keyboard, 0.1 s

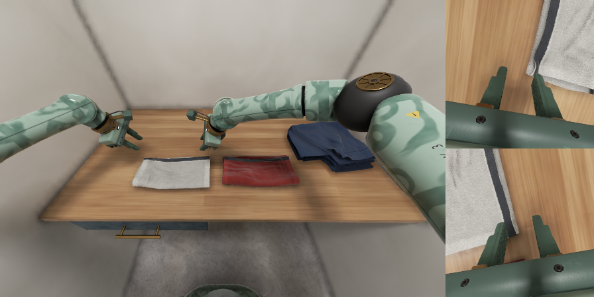R -78 409 428, -42 85 30, 0 -33 94, 36. L -343 409 431, 26 91 31, 0 32 -95, 35. Base. Head 0 46. Camera 1326, 0 72 70, 100 0 0

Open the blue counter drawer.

R> r5 s6 i1 l1 L> r4 s5 i1
